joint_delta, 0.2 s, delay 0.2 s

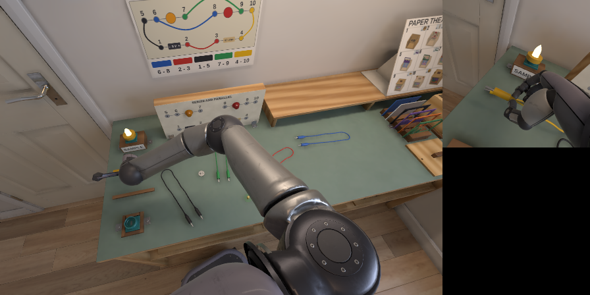R joints 81 8 65 79 32 52 -43, 567 127 57, 17 46 -87, 93 -37 -1, 0, tips 15 29 90, 16 44 92, 6 37 55, -9 35 49. Torso joints 826. Base. Head -28 56. Camera 114 -34 687, 49 -27 -83, -47 -88 0

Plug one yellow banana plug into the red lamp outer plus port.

R603638532688608656545500t501506497i501495497m500500500r500500499 B500500500
